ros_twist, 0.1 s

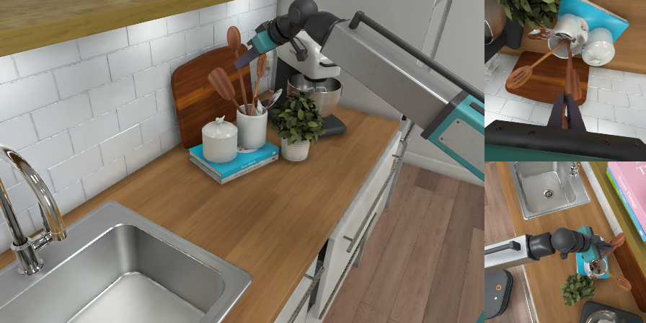R 954 283 333, 73 21 -65, -35 93 -10, 10. Camera 7 829 692, 72 -43 -55, -49 -87 3

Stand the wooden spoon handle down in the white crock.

twist: {linear: {x: -0.009, y: 0.001, z: -0.023}, angular: {x: -0.04, y: -0.01, z: 0.00}}
gripper: {position: 0.000}
